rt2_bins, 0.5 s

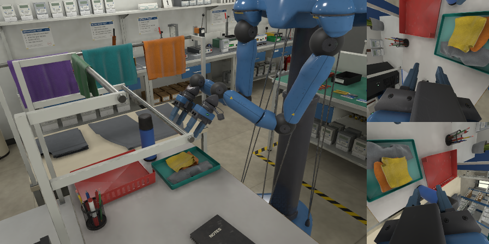R 499 -233 255, 64 4 -77, 77 1 64, 43. L 499 -79 258, 64 -6 -77, -77 -1 -64, 45. Base. Camera 1032 823 834, -43 -78 -45, -86 50 -5

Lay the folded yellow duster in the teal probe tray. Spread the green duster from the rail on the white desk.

0 128 128 128 128 128 128 131 127 127 128 128 128 128 133 128 128 128
